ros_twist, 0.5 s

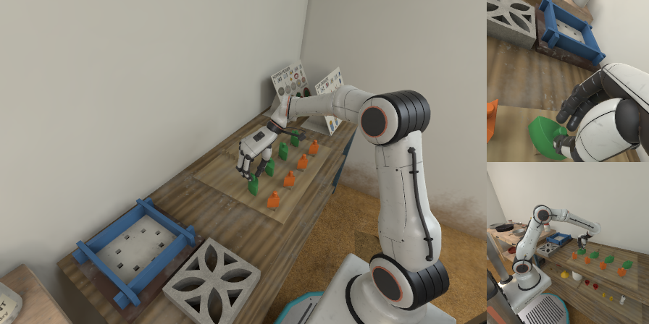R 606 -111 105, 3 6 -100, 36 93 7, 17, tips 21 48 177, 33 87 178, 9 85 178, -14 57 94, -30 55 85. Base. Camera 165 440 736, 52 -58 -63, -74 -67 1

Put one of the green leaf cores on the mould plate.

twist: {linear: {x: -0.001, y: 0.000, z: -0.008}, angular: {x: 0.00, y: 0.00, z: 0.00}}
gripper: {position: 0.008}
thumb: {thumb_x: 0.000, thumb_y: -0.002, thumb_z: 0.000}
index: {index_x: 0.000, index_y: -0.011, index_z: 0.001}
middle: {middle_x: 0.000, middle_y: -0.010, middle_z: -0.001}
ring: {ring_x: 0.000, ring_y: 0.000, ring_z: 0.000}
little: {little_x: 0.000, little_y: 0.000, little_z: 0.000}
cmd_vel: {linear: {x: 0.000, y: 0.000}, angular: {z: 0.000}}
